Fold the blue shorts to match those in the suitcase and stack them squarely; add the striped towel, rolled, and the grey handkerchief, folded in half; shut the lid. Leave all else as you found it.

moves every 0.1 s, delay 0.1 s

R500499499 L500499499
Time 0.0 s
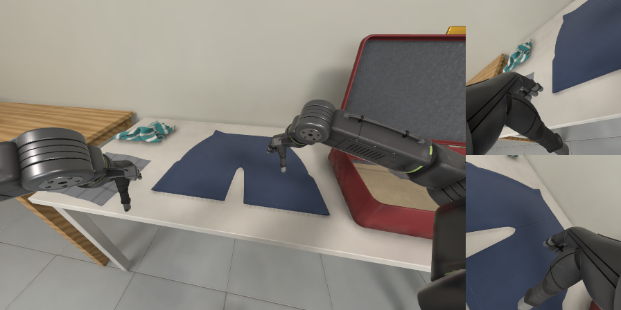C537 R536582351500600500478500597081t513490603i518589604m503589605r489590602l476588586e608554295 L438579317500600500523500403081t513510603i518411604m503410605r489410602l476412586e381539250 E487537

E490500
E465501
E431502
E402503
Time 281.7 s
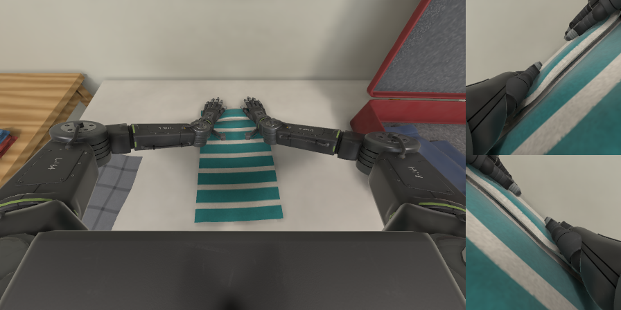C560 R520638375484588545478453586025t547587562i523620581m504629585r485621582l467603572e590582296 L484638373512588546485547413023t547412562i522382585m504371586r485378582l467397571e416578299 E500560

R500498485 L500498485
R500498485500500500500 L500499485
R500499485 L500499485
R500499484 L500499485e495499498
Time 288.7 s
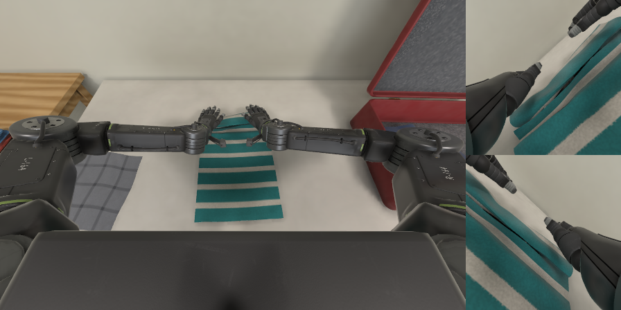C560 R521627354487595528481470594025t547587563i523620581m504629585r485621582l467603572e600575293 L483627352510595528491529405024t546413562i522382585m504371586r485378582l467395570e406571296 E500560

R502478519482505502500 L497479519483494496500e506474511
R501480519482505502500 L498481519482495496500i500501500
R502482519482505502500 L498482520482495496500i500498497
R501484519482505502500 L498484519482495496500
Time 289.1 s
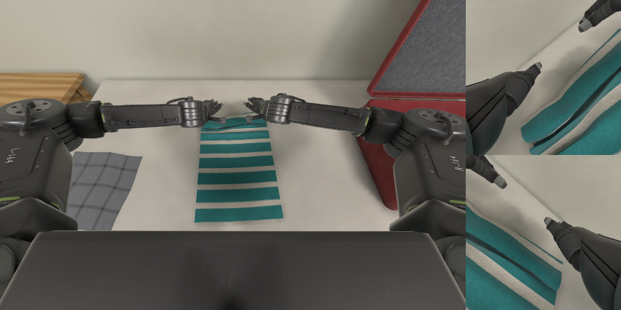C560 R521621360487599509488489599025t547587563i523620581m504629585r485621582l467603572e597567297 L482621358513599510498510401023t546413562i522383586m504371586r485378582l467395570e408563299 E500560

R501487518483505502500 L499487518484495496500
R500490516485505502500 L499490516486495497500
R501493513488504502500 L499493513489496497500
R500495509491503501500 L500496509491497498500
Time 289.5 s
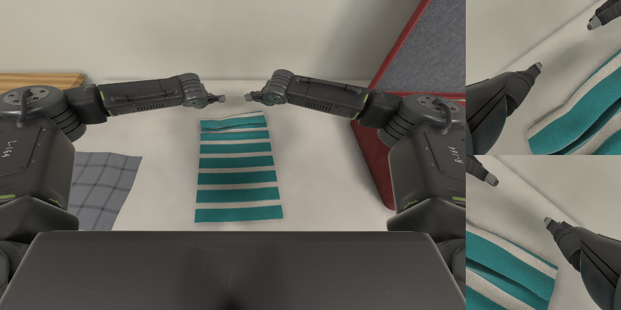C560 R522617365485598491493508599025t547587563i523620581m504629585r485621582l467603572e592562302 L482617363516598493504492400024t546413562i522382585m504371586r485378582l467395570e411558302 E500560

R500497505 L500497505
hold
Li500501500
Li501498497
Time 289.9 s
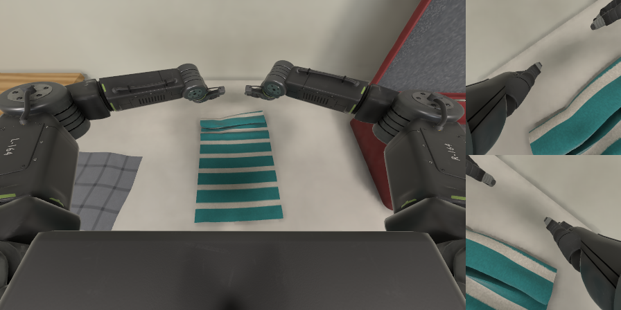C560 R522617367484598485495514599025t547587563i523620581m504629585r485621582l467603572e590561303 L482617365518598487506486401024t546413562i522382585m504371586r485378582l467395570e413558303 E500560

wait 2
Lt503501501i500498498
Lt516516510i498505505m500503503r501502502
Lt518540525i497517513m500516512r502509509l501503503
Lt499563537i496521516m500529517r503517514l504507508
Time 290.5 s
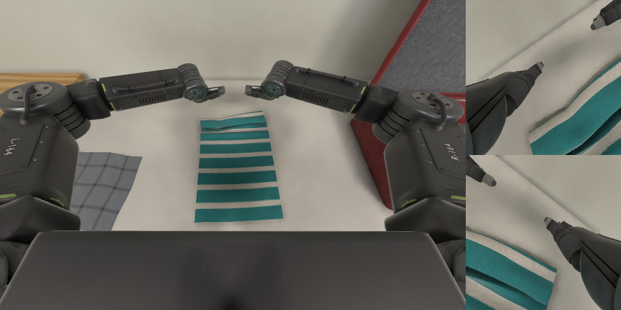C560 R522617367484598485495514599025t547587563i523620581m504629585r485621582l467603572e590561303 L482617365518598487506486401026t552416565i522383586m504372587r485379582l467395570e413558303 E500560

Lt463575532i497520512m500530513r503521515l508513512
Lt451559517i498514507m499520507r502516509l508514512
Lt466535503m499511502r502515506l505509507
Lt486516497
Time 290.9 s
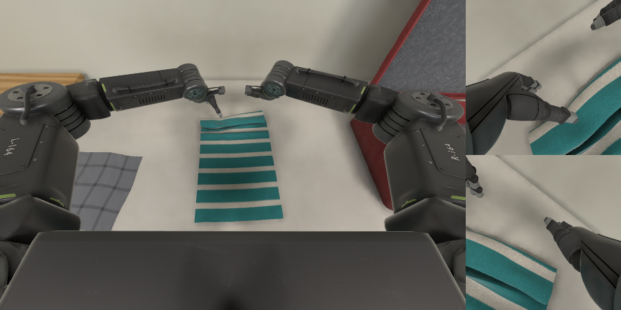C560 R522617367484598485495514599025t547587563i523620581m504629585r485621582l467603572e590561303 L482617365518598487506486401076t531495606i518408603m504405605r489401599l474408583e413558303 E500560

Lt493506498
hold
Rt507495502i499497504m500498502
Rt518475515i498491510m500490509r501496504l500499501 Ll500498499
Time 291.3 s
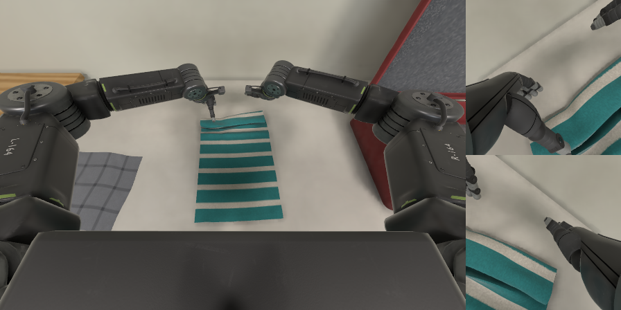C560 R522617367484598485495514599025t547587563i523620581m504629585r485621582l467603572e590561303 L482617365518598487506486401081t514510603i518411604m503410605r490410602l476414587e413558303 E500560

Rt513450530i496479518m499480515r502488511l502496505 Lt499500500
Rt486430537i496478517m499470516r503481515l506491509
Rt454428526i497479512m500472510r503478514l507491509
Rr503484508l507490508
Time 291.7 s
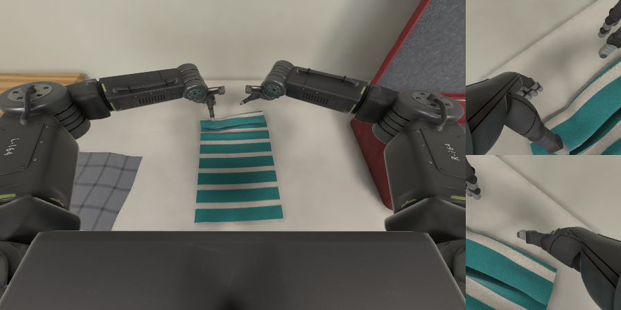C560 R522617367484598485495514599052t561540593i519602598m503608601r487610592l470599577e590561303 L482617365518598487506486401081t513510603i518411604m503410605r490410602l476412586e413558303 E500560

Rt473473499r502488505
Rl502495503
Rt493496498
R500499500t495507501i500498500m500495500r500495500l501497502 Lt500497501i500509501m500504500r500505500l500503502
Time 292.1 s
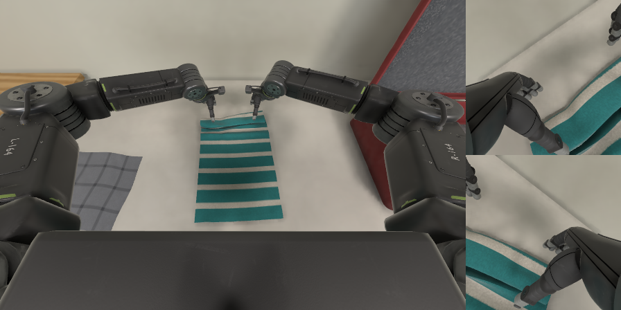C560 R522617367484598485495514599081t518491604i517586605m504590605r490591602l476588585e590561303 L482617365518598487506486401081t513510603i518411604m503410605r490410602l476412586e413558303 E500560

R500500503t496514501i500492500m500490500r500490500l501494504 L500500499t500491501i500514501m500510500r500511500l500507504
R500502507t499516501i500491499m500487500r500488500l500492504 L499502499t500489501i500515501m500512500r500513500l501509504
R500504510500499501500t500513500i500493499m500487500r500488500l500493503 L499504498t500488500i500513500m500512500r500513500l501510504
R500505512501499501500t500505500i500492499m500487500r500488500l500493503e492501504 L499505498501499500500t500489500i500506500m500512500r500513500l500509502
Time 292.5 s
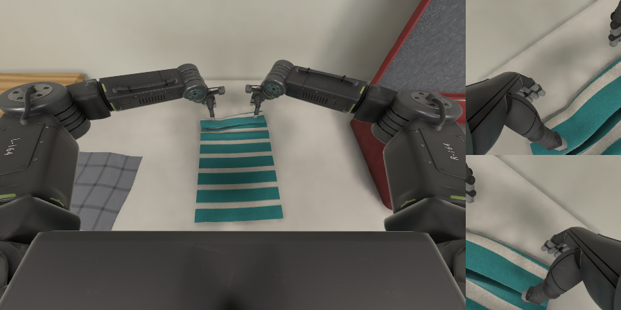C560 R522617368484598485495514599064t512503605i517577606m504581605r490581602l477582589e589561304 L482617365518598487506486401068t513502605i517424605m503419605r490420602l477419589e413558303 E500560

R499506512t500505500i500495500m500495500r500494500l500490502 L499507498t500489500i500505500m500511500r500506500l500509501
R500507511501499500500t500504500i501495500m500495500r500495500 L499508498t500496500i500503500m500501500r500504500
R500509508501499500500t500502500i500499500m500499500r500497500l500494500 L499509498501499500500t500501500i500501500m500501500r499500500l500501500
R500510505501499500500t500507499i500496500m500498500 L499509498t500498500i500501500m500502500r500502500l500501500
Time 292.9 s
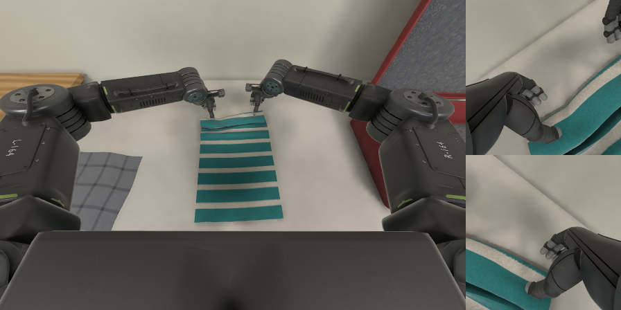C560 R522619372483598486494514599047t513510604i517570605m504570605r490570602l477570592e587561305 L481619365518598488506487401045t513490605i517433605m503431605r490431602l477430591e413559303 E500560

R500511502t500501500i500497500m500498500 L500511499t500494500i500503500
R500511500t500506500i500496500 L500512499t499500500i500501500m500501500r500501500
R500512499t500498500i500499500 L500512499t500499500i500499500m500501500
R500511499 L500511499i500499500
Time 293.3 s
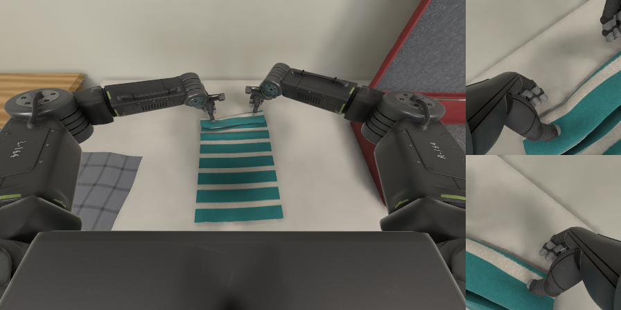C560 R522622374484598486493513599040t513514604i518566605m504567605r490568602l477568592e585563305 L481622365518598489507487401041t513488605i517435605m503433605r490433602l477431591e414561303 E500560

R500509499t500497500i500501500 L500509499
R500506499 L500506499
hold
hold
